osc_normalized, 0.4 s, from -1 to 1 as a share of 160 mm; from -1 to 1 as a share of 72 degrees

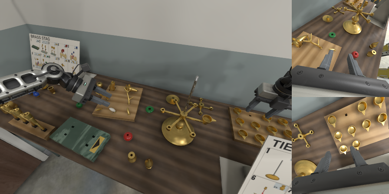R 475 -392 154, 10 -3 -99, -35 -94 0, 56. L 453 226 158, 14 -74 -66, -98 -19 0, 42. Base. Head 8 45. Camera 121 11 533, 70 10 -71, 14 -99 0

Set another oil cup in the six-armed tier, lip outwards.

[0.122, -0.369, -0.409, 0.042, 0.059, -0.359, -0.01, 0.000, 0.000, 0.000, 0.000, 0.000, 0.000, 0.24, 0.000, 0.000, 0.000, 0.000, 0.000]
